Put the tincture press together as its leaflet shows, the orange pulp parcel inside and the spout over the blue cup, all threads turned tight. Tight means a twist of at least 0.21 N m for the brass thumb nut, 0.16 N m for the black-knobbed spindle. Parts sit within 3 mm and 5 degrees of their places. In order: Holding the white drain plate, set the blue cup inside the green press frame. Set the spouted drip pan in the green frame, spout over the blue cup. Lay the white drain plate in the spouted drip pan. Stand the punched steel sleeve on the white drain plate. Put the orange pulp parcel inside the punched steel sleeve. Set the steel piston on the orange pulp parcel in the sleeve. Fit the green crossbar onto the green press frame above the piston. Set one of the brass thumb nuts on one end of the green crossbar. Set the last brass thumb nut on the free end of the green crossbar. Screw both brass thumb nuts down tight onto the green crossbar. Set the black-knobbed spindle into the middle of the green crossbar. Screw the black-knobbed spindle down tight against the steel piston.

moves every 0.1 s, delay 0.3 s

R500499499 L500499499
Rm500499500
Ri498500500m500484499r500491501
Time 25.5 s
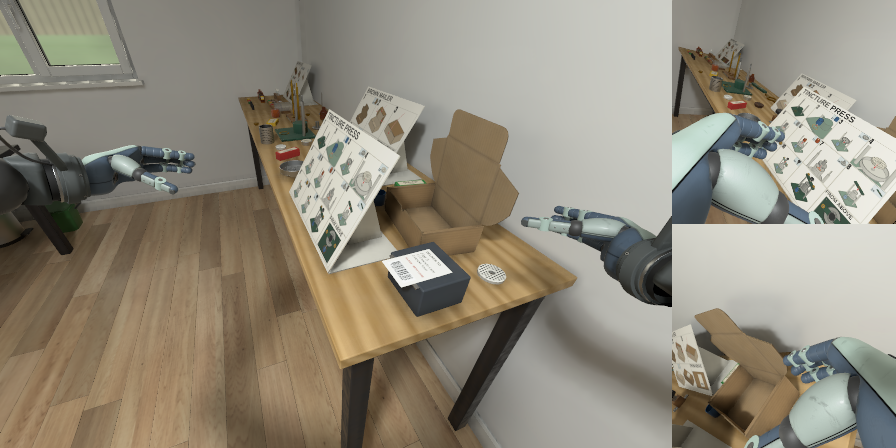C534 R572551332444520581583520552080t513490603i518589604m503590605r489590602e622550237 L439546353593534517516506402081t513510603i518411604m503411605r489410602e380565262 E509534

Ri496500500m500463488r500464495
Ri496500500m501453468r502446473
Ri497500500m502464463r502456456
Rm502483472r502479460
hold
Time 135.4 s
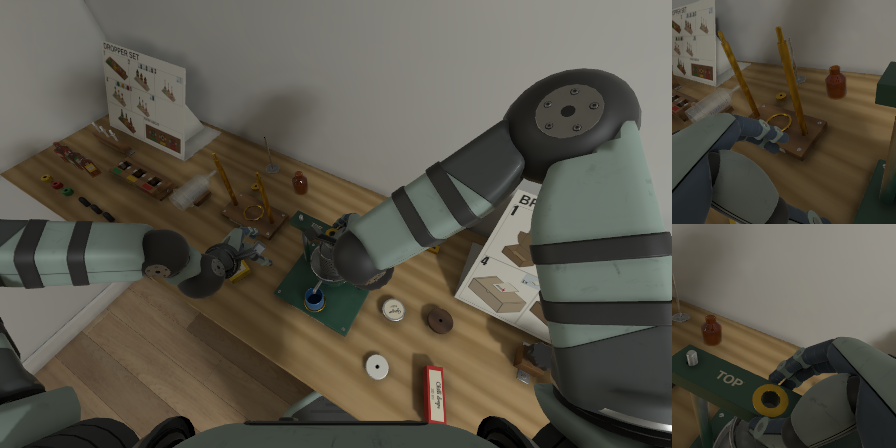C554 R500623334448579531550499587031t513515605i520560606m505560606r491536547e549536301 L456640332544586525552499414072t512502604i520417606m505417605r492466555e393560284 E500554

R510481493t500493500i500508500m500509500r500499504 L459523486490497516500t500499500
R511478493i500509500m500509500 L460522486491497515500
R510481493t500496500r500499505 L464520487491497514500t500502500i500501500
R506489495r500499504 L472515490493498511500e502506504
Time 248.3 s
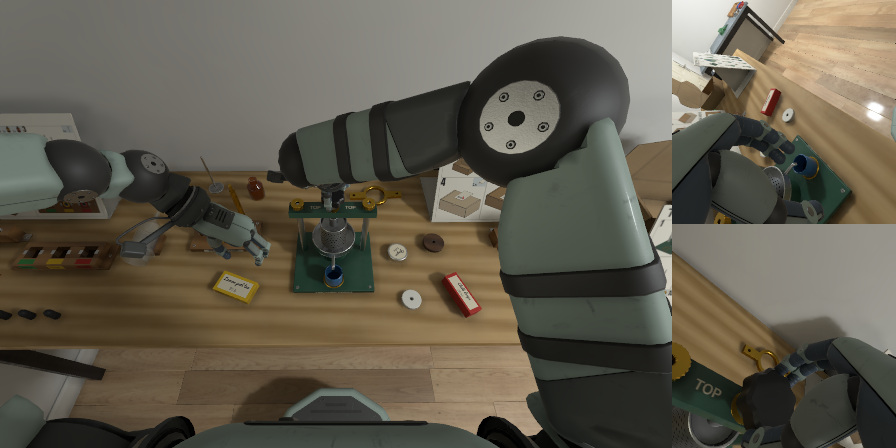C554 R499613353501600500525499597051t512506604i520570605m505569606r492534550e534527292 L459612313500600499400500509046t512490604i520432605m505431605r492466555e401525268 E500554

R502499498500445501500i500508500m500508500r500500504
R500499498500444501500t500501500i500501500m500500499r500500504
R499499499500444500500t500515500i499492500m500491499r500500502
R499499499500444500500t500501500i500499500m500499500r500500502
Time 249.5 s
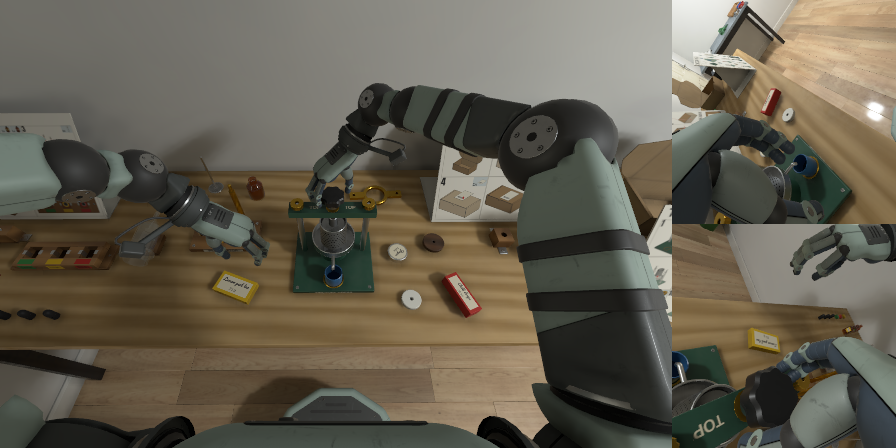C554 R499613353500600502414500448059t513504605i520576605m505575605r492534556e554545305 L458612313500600499400500509046t512490604i520432605m505431605r492466555e401525267 E500554

Rt500499500i500495500m500495500
R501499499t501506500i500497500m500497500
Rt502525496i499489499m500489498r500500498
R502499499500504500500t504542487i498481497m500482495
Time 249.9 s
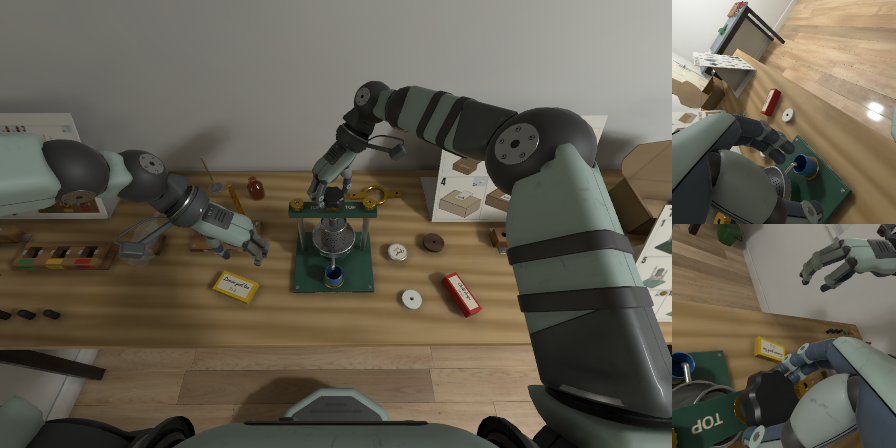C554 R498613353500600501417500444050t512508605i520571605m505570605r492534556e552548307 L458611313500600499400500509046t512490604i520432605m505431605r492466555e401525267 E500554

R502499499500523500500t504545483i498477496m500479493r500500497
R502499498500544500500t505545482i498475494m500476492
R501499497501553500500t504542484i498476495m499477493r500500498e528468483
R501499498501555500500t504537488i498479496m499480494r500500498
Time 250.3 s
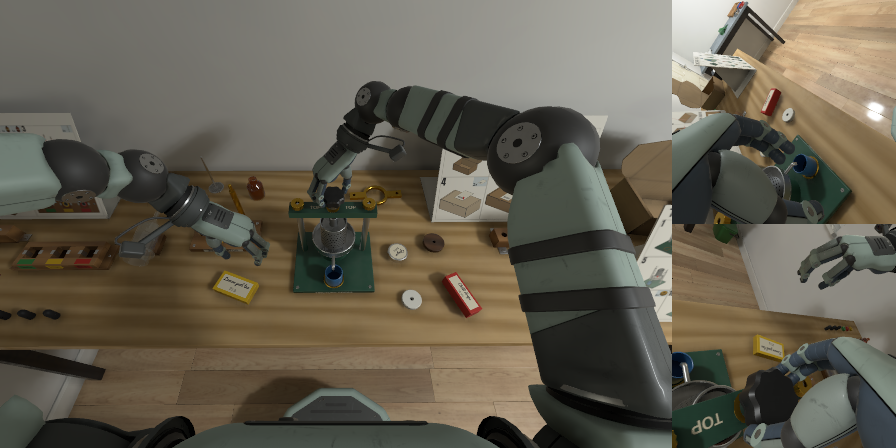C554 R499613353500600501413500450046t513511605i520570605m505569605r492534554e553547306 L458612313500600499400500509046t512490604i520432605m505431605r492466555e401525267 E500554

R501499498500555500500t504529493i498484498m499485496r500500498
R501499499500555500500t504521496i498488499m500489498r500500498
R501499499500555500500t503515498i498491499m500491498r500500498
R501499499500555500500t502511499i499493500m500493499r500500498
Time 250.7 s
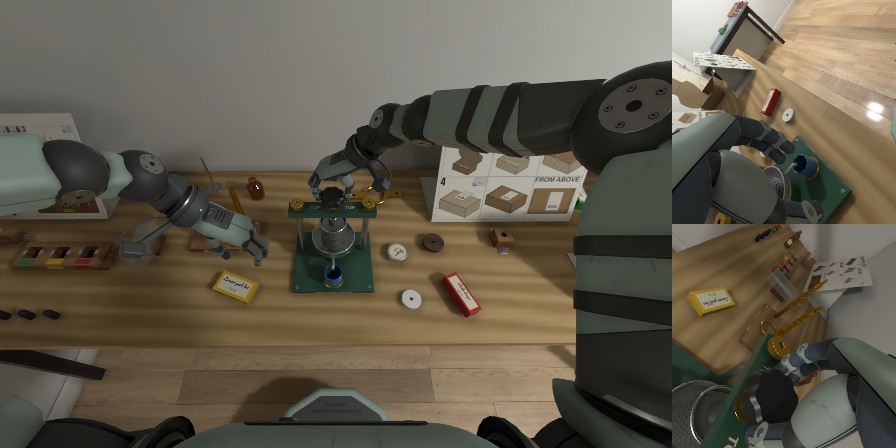C554 R498613353500600501403500526045t511511605i521569605m505569605r492534552e563534300 L458612313500600499400500509046t512490604i520432605m505431605r492466555e400525267 E500554

R501499499500554499500t501509499i499494499m500495499r500500498
R501499499501555499500t501510499i499494500m500494499r499501498
R501499499501556500500t501519497i499490499m500491498r499501499e446507498
R501499499501551500500r500501500
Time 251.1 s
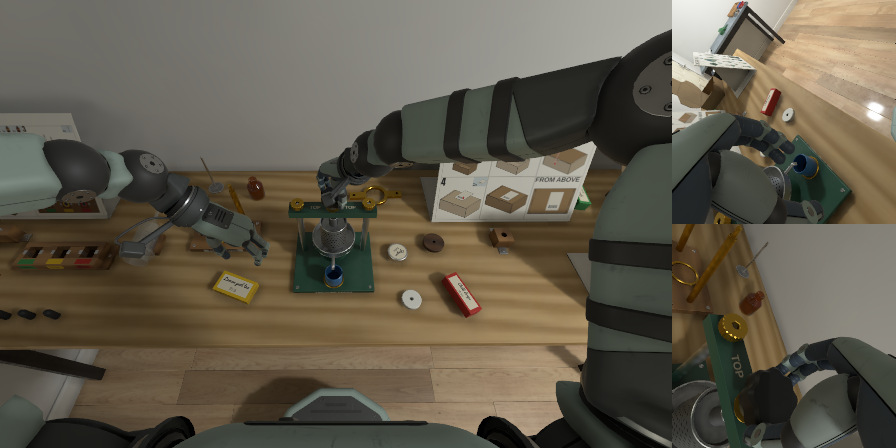C554 R499613353500600500453500588047t513509605i520570605m505569605r492534549e558526294 L458612313500600499400500509046t512490604i520432605m505431605r492466555e401525267 E500554

R501499499500533500500t501506500i500497500m500497500r501500501
R502499500500513500500t501500500i500501500m500501500r501499501
Rt501499500i500502500m500501500
R502499499500497500500t501500500i500502500m500502500
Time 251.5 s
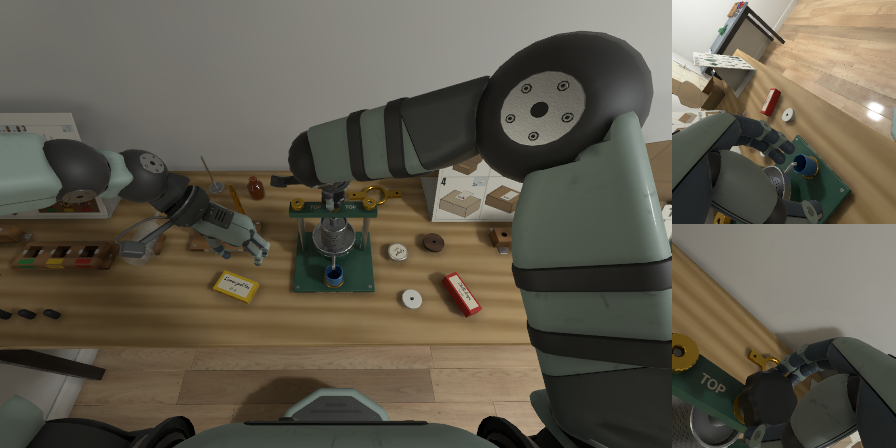C554 R499614353501600501527499596047t512509604i520569605m505568605r492535548e537527292 L459612313500600499400500509046t512490604i520432605m505431605r492466555e401525268 E500554

R501499499500478500500t501500500i500502500m500502500
R500499499500457500500t501498500i500504500m500504500
R502500499499446501500t500494500i500507500m500506500r500500502
R503500499499444501500t499491500i500508500m500508500r500500504
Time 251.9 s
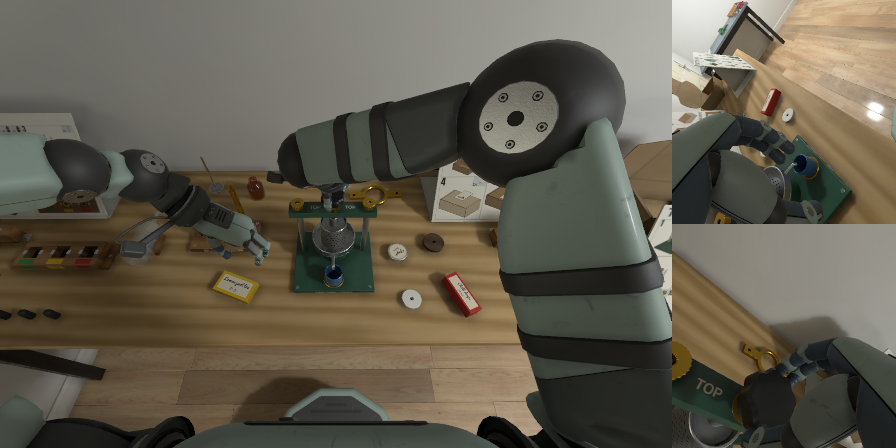C554 R499614353501600500526499597051t513506604i520571605m505570605r492534549e534528292 L459612313500600499400500509046t512490604i520432605m505431605r492466555e401525268 E500554

R502500498500444501500t499494500i500505500r499499505
R500499498500444501500t500502500i500498500m500499500r499500505
R499499499500445501500t500513501i499494501m500493500r499500502
R500499499500445501500t500501500i500499500m500499500r500500502
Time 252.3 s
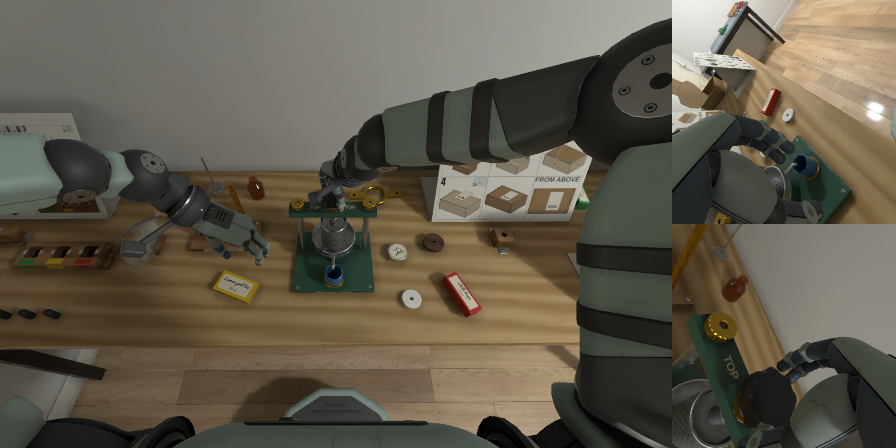C554 R499614353501600500451500587066t513499605i520579605m505577605r492534552e553525294 L459611313500600499400500509046t512490604i520432605m505431605r492466555e401525268 E500554

R501500498500445500500t500501500i500499500m501500500
R501500498500445500500t500510499i500496499m500495499r501500500
R501499498500445500500t502527497i499487500m500486498r500500498
R501500498500448500500t500499500i500500499m500499500r500501500
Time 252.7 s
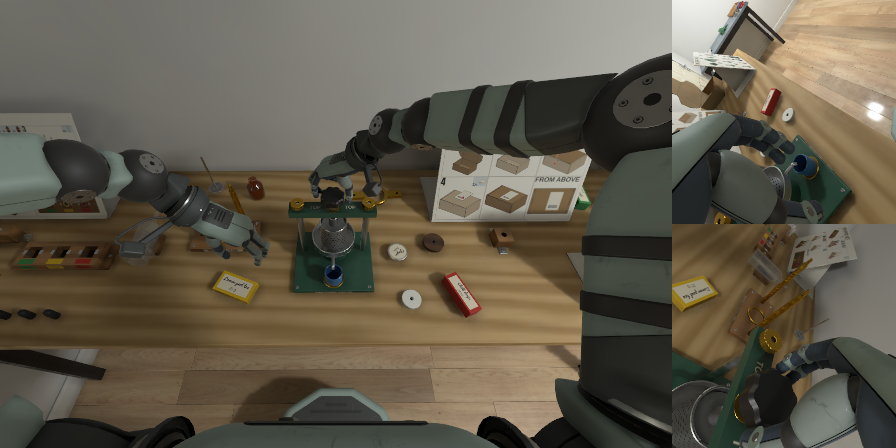C554 R499613353500600501403500522058t513505605i520576606m505574605r491534555e563532298 L458612313500600499400500509046t512490604i520432605m505431605r492466555e401525267 E500554

R500500498499467500500t499502500i500498500m500498500r500500501
R501499497499488500500t500520496i499489499m500489498r500500499
Rt502539488i499480498m500481496r500500497
R502499497500504500500t504546482i499477496m500478494
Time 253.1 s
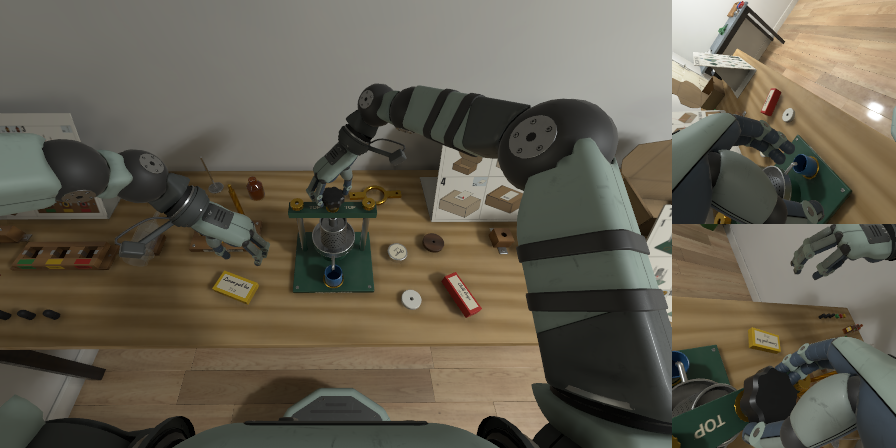C554 R498613353500600502415501448050t514509605i520572605m505572605r492534555e554545305 L458612313500600499400500509046t512490604i520432605m505431605r492466555e401525267 E500554

R501499498500523500500r500500498
R500499498500544500500i498476495m499477493r500500498
R500499498501553500500t504538487i497480497m499480495r500500498e528469484
R500499498501555500500t503530492i497484498m499484497r500500498
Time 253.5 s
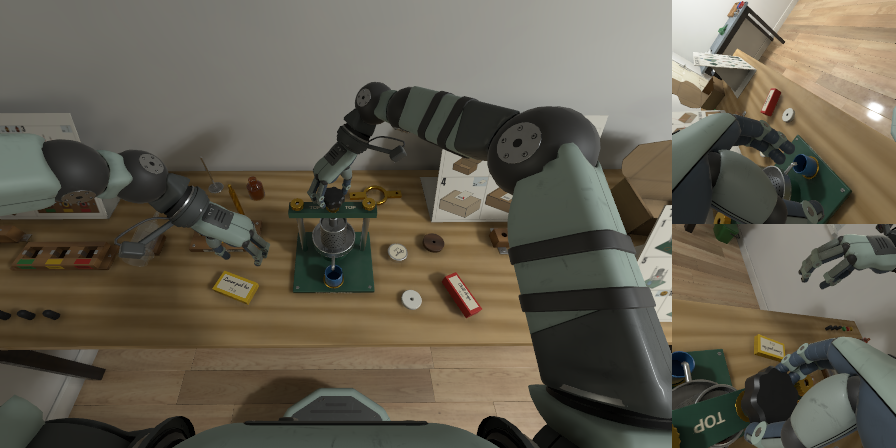C554 R499614353500600501414500450046t512511605i521570605m506570605r492534552e553547306 L458612312500600499400500509046t512490604i520432605m505431605r492466555e401525267 E500554

R500499499500555500500t502522495i498489499m500488498r500500498
R500499499500555500500t502516498i499492500m500491499r500500498
R500499499500555500500t502512498i499494499m500493499r500501498
R501499499500555500500t502510499i499496500m500495500
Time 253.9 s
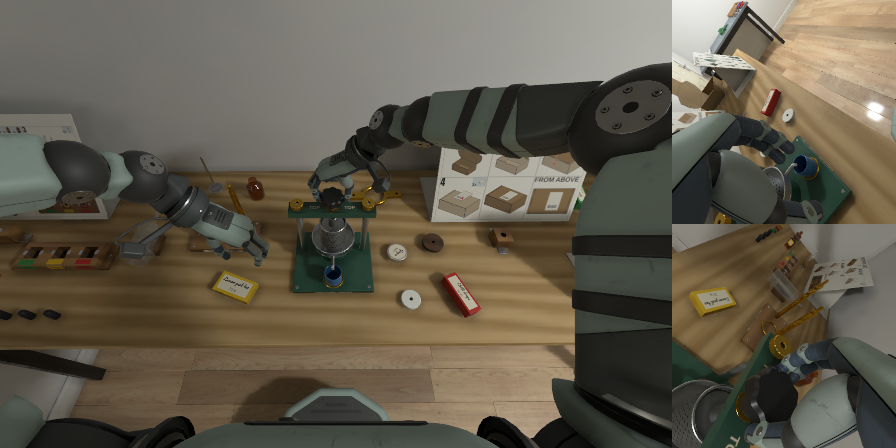C554 R498614353500600501403500525046t512511605i520570605m505570605r492534550e563535300 L458612313500600499400500509046t512490604i520432605m505431605r492466555e400525268 E500554

R501499500501555499500t502512499i499495500m500494499
R501499500501555499500t502519497i499491499m499491498r500501500
R501499500501555500500t502532492i499485498m499485496
R501499500500552500500t502531493i499486498m500486497
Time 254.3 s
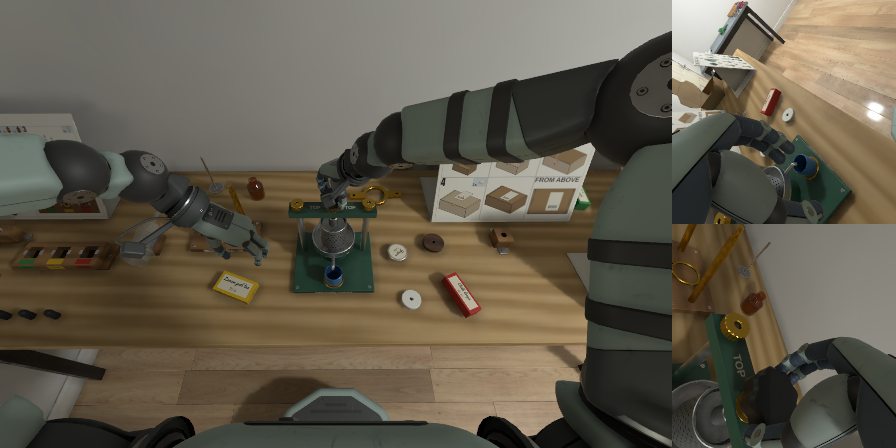C554 R499614353500600500453500588048t513509605i520570605m506570605r492535548e558526295 L458612313500600499400500509046t512490604i520432605m505431605r492466555e401525268 E500554

R502499500500533500500t501510499i499496500m500496500
Rt501499500i500501500m501501500r500499500
R503499500500503501500i500502500m500502500
R502499499500498501500t501499500i500502500
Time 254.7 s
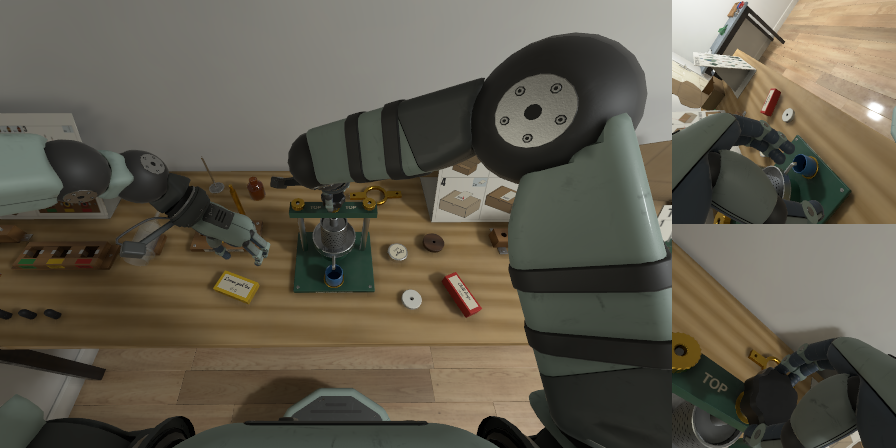C554 R499614353501600500526499596047t512510605i520569605m505569605r492536548e536527292 L459612313500600499400500509046t512490604i520432605m505431605r492466555e401525268 E500554

R501499499500479500500i500502500m500502500e522496504
R501499499500460500500t500498500i500504500m500504500
R502500499500451500500t500494500i500507500m500507500r500500502
R502500499499449500500t500498500i500502500m500502500r500499503
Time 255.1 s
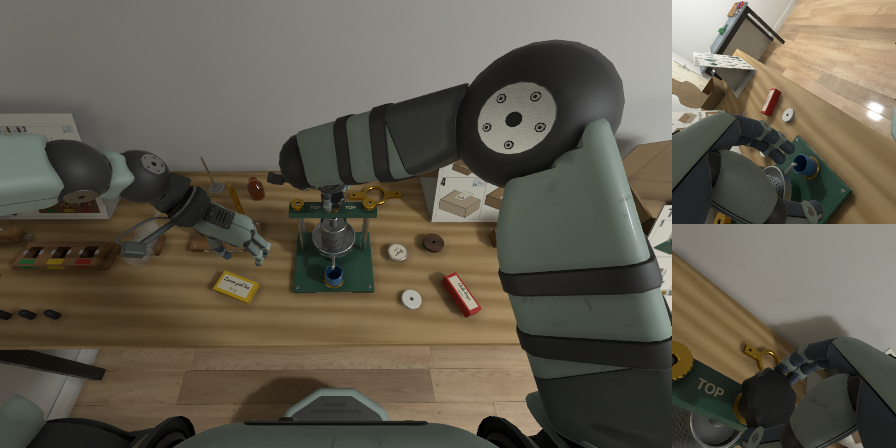C554 R499614353500600501526499597052t513506604i520571605m505571605r492535548e534528292 L459612313500600499400500509046t512490604i520432605m505431605r492466555e401525268 E500554

R501499498499450501500t500499500i500501500m500501500r500499505
R500499498500450501500t499501500r500499504
R500500499500449501500r500500504
R500499499500449500500
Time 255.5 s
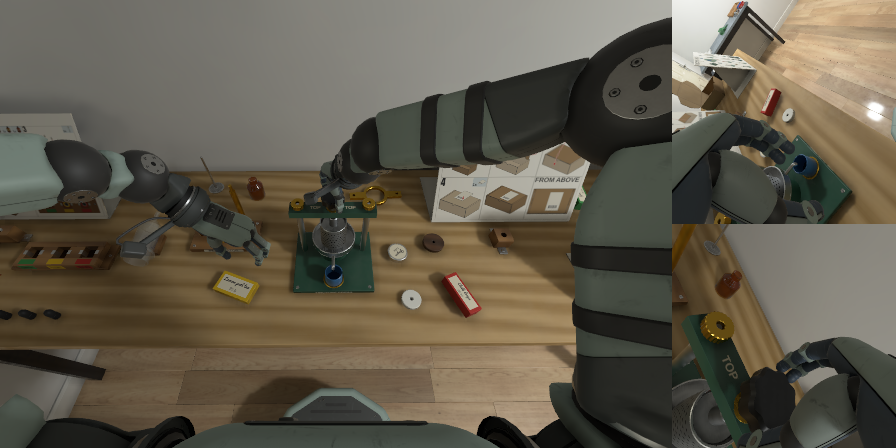C554 R499614353501600500456500590060t513503605i520576605m505576605r492534550e552525294 L459612313500600499400500509046t512490604i520432605m505431605r492466555e401525268 E500554

R501500499500449500500
R501500499500453500500t500502500i500498500m500498500r500500501
R501500498500470500500t500505500i500495500m500495500
R501499498i500495500
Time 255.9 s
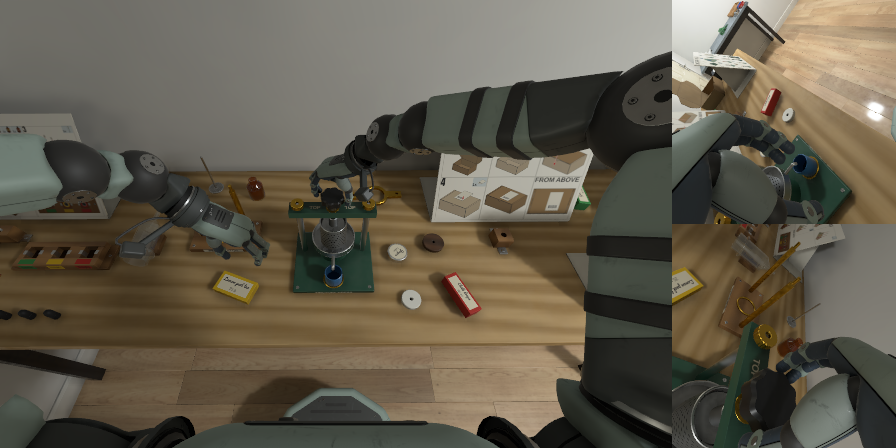C554 R498614353501600501406500535059t513503605i520575605m505575605r492534555e563531297 L458612313500600499400500509046t512490604i520432605m505431605r492466555e400525268 E500554

Rt500505500i500495500m500495500
R501499498500500501500t500504500i500499500m500495500
Rt500507500i499496500m500497500
Rt502525496i499488499m500489498r500500498
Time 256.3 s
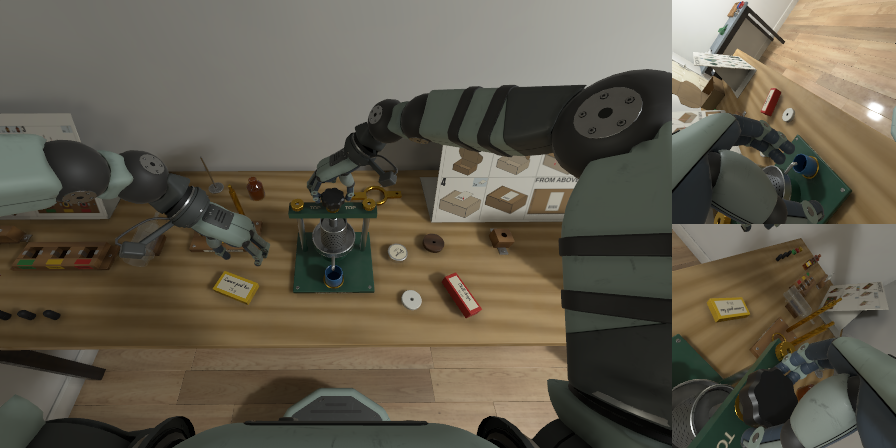C554 R499614353501600501400501500051t513507605i520571605m505571605r492534555e561536301 L458612313500600499400500509046t512490604i520432605m505431605r492466555e401525267 E500554

R502499498500504500500t504540488i498479497m499481495
R501499498500521500500t504545484i498476496m499478493r500500497
R500499499500540500500t505545482i498474494m499475492e509486490
R501499499500549500500t504543484i498476495m500477493r500500498
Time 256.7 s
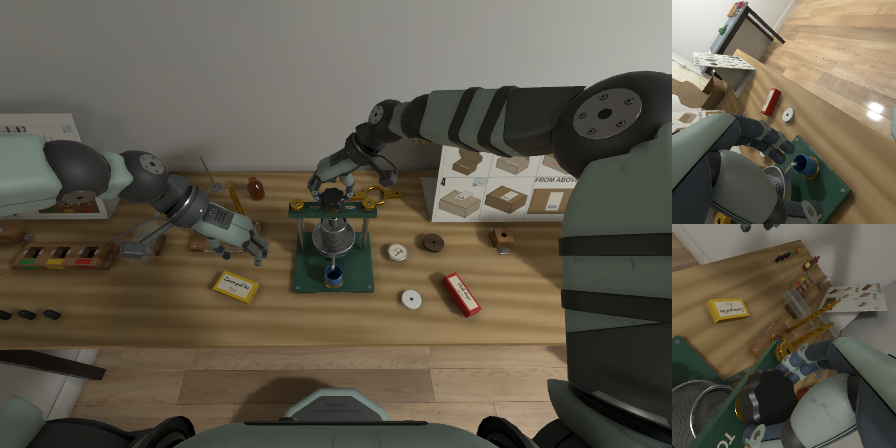C554 R499614353500600501400500500047t513510605i520570605m505569605r492534555e561537301 L458612313500600499400500509046t512490604i520432605m505431605r492466555e401525267 E500554

R501499499500550500500t504537488i498480496m501481494r500500498
R501499499500550499500t503529493i497484498m501485497r500500498
R501499499501550499500t502521497i498488499m500489498r500500498
R501499499501550500500t502515498i498491499m500492498r500500498
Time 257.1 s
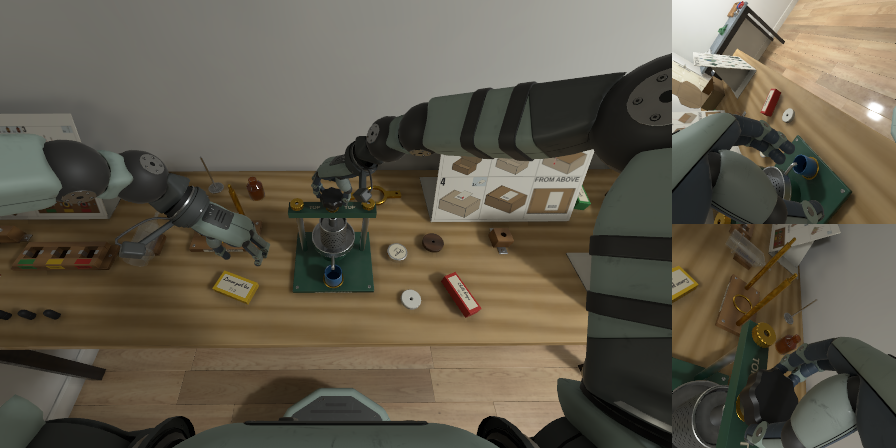C554 R498614353500600500417500555045t512511605i521569605m504569605r492534552e564531298 L458612313500600499400500509046t512490604i520432605m505431605r492466555e400525268 E500554

R501500500500551500500t502511499i498493500m500494499r500500498
R501500500500551500500t502509499i498495499m501495499r500501498
R501499499501547500500t501507500i499496500m500497500
R501499499501530500500t500503500i500499500m500499500r500500501e472513501
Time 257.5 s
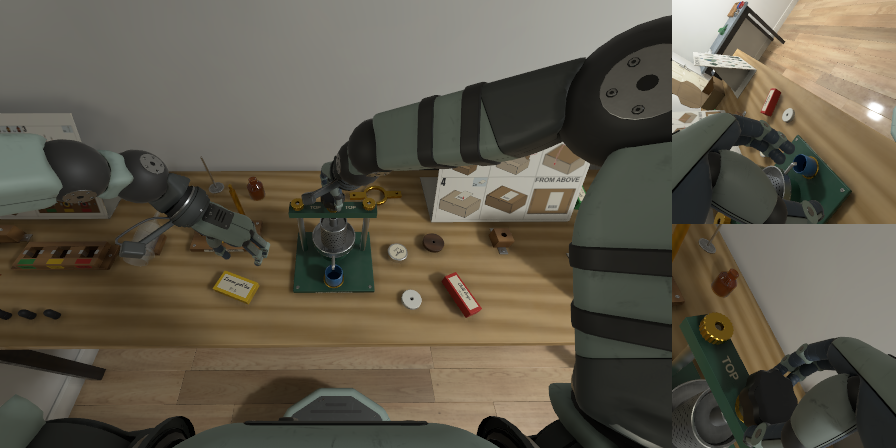C554 R499614353501600501477500597047t512509605i521569606m505569605r492534549e552525294 L458612313500600499400500509046t512490604i520432605m505431605r492466555e401525268 E500554

R502499499500512500500t500501500i501500500m500501500
Rt501500500i501501500
R502499499500497501500i500501500m500501500
R501500499500479500500t501500500i500502500m500501500
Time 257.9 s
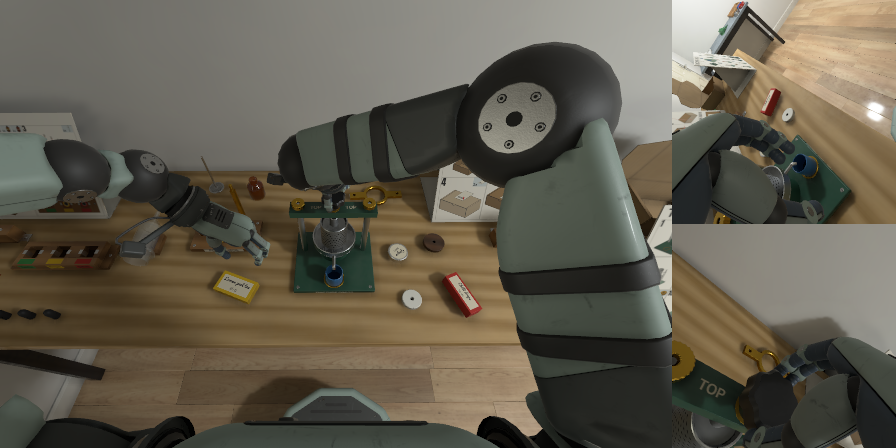C554 R499614353501600501531499595049t511507605i520569606m505569606r492534549e534528293 L459612313500600499400500509046t512490604i520432605m505431605r492466555e401525268 E500554

R501500500499460500500t501498500i500504500m500503500
R502499499499451500500t500494500i500507500m500506500r500500502
R502499499500450501500t500496500i499504500m500504500r500500503
R501500499500449501500t500498500i499502500m500503500r500500504
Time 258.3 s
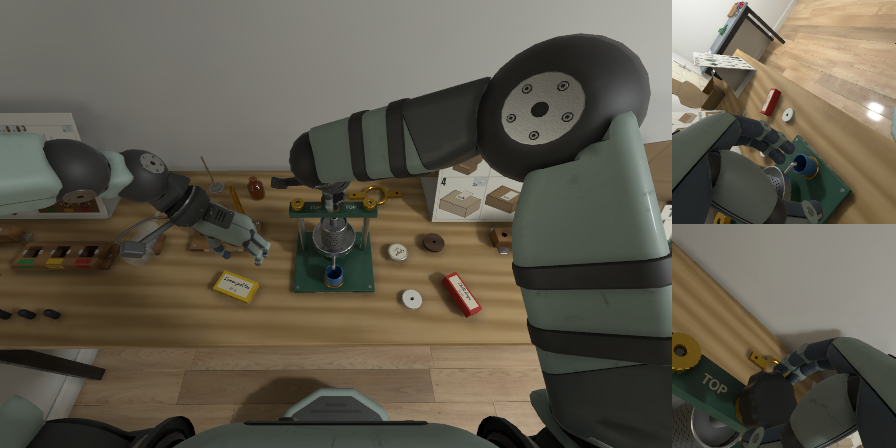C554 R499614353501600501511499599052t513506605i521571606m505570606r492534549e538527293 L459612313500600499400500509046t512490604i520432605m505431605r492466555e401525268 E500554

R500500498500449501500t500501500r500500504
R500499498500449501500i500499500
R500499499500449500500
R501500499500449500500t500501500r500500501
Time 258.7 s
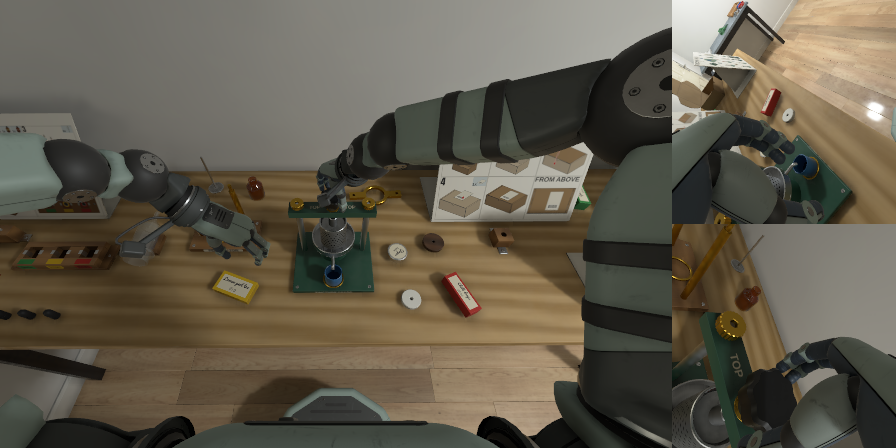C554 R498614353501600501440500580061t513502605i520576606m505575606r492534553e557526295 L458611313500600499400500509046t512490604i520432605m505431605r492466555e400525268 E500554

R501500499500453500500m500498500
R501500498500470500500t500504500i500496500m500495500
R501499498500489500500t500507500i500493500m500491500
Rt500510500i500490500m500490500
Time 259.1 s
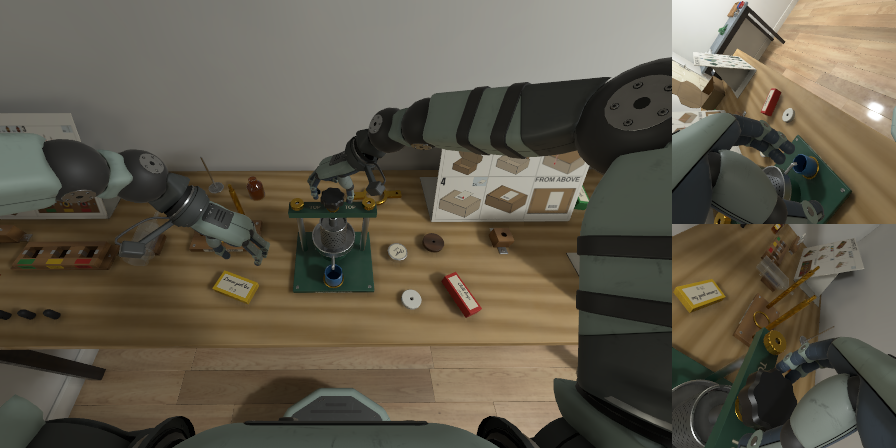C554 R498614353500600501401500517059t513503605i520575606m505575606r492534555e563533299 L458612313500600499400500509046t512490604i520432605m505431605r492466555e400525267 E500554

Rt500510500i500496500m500495500
Rt501507500m500496499
Rt502525495i499489498m500488496r500500498
R502500498500503500500t504541487i498480496m500480493
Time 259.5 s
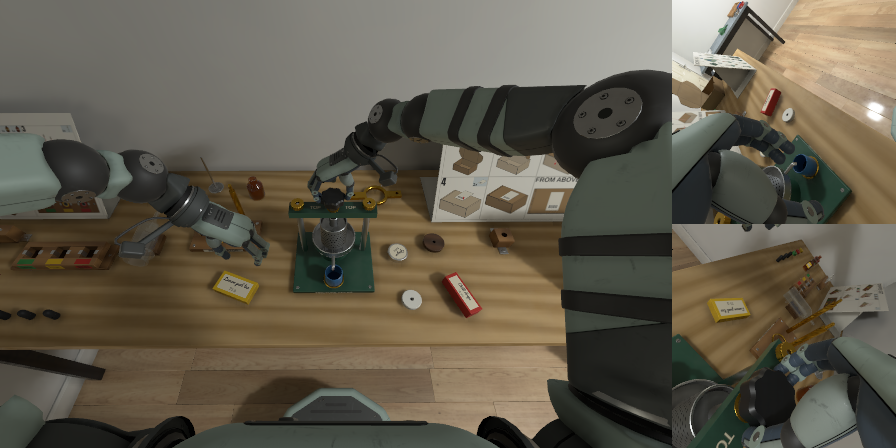C554 R499614353500600502400500499048t512508605i520570606m505569606r492534555e561536301 L458612313500600499400500509046t512490604i520432605m505431605r492466555e401525267 E500554

R501499498500519500500t504544484i498477495m500478492r500500497
R501499498500536500500t505545482i498474494m499475491e511487491
R501499498500544501500m499474491r500500498
R501499498500545501500r500500498
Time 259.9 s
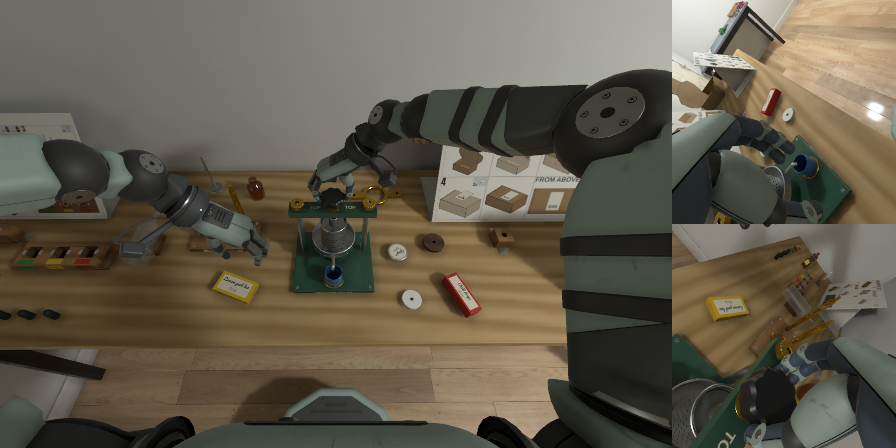C554 R499614353501600501400500504045t512510605i520569605m505568605r492534554e561536301 L458612313500600499400500509046t512490604i520432605m505431605r492466555e401525267 E500554

R501499499500545500500t508542485i497476495m500476492r500500498
R501499499501543499500t510536489i496480496m500479494r500500498
R502499500501527500500t512530493i496485498m499483496r500500498
Rt514522496i496489498m498486497r500500498
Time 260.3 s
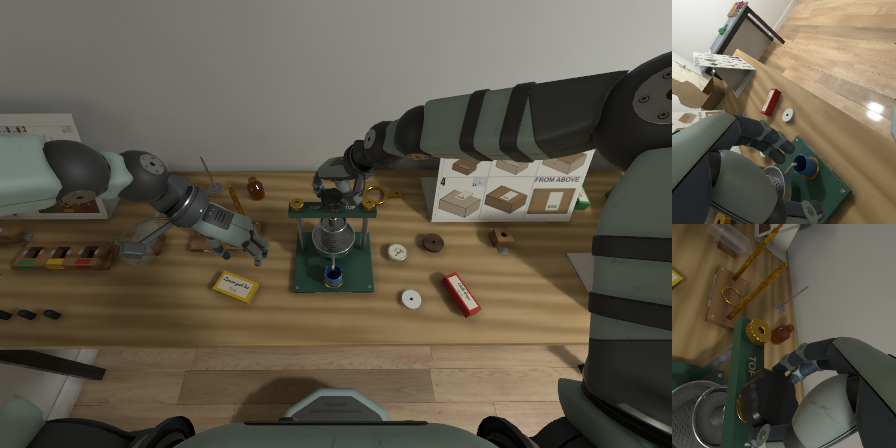C554 R498614353500600501423500564044t507511604i522568605m505568605r492534551e564530297 L458612313500600499400500509046t512490604i520432605m505431605r492466555e400525267 E500554

R504498500500503500500t519517498i497493499m497489498r500501498
Rt517513499i497495499m498491498
Rt514514499i497492499m499490498
Rt509513499i498492500m500493499 Lt500501500i500498500m500498500
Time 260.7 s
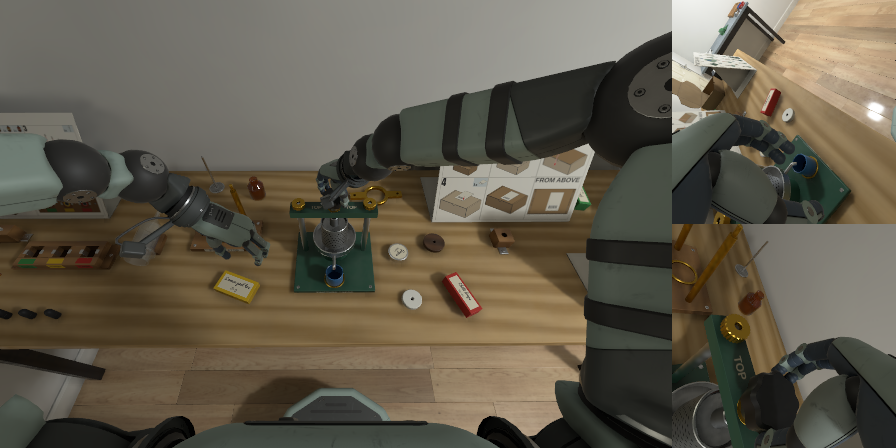C554 R499614353500600501446499584045t503510604i522567605m507569606r492534549e559527295 L459612313500600499400500509046t512490604i520432605m505431605r492466555e401525268 E500554

Rt501504500i500497500m500499500 Lt500505500i500495500m500495500
Rt497500500i501500500m500501500 Lt500508500i500491500m500492500
R497499496t498499500i501501500m500502500 Lt500511500i500489500m500490500
Lt500512500i500489500m500489500
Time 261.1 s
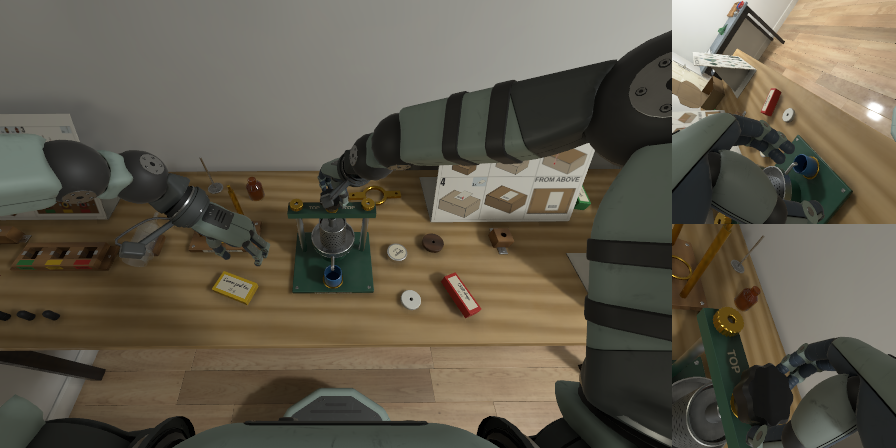C554 R499614353501600502447499585045t510510604i520569605m505566605r492535548e558526294 L458612312500600499400500509047t512491604i520431605m505430605r492466555e400525267 E500554

Rt500499500i501501500m500502500 Lt500512499i500492500m500489500
R500498498t501497500i501503500m500503500 Lt500509499i500493499m500490500
R501489499t502493500i500507500m500507500r500499503 Li500494499
R503478499500499501500t504491500i499509500m501510500r500499505 Li500496499
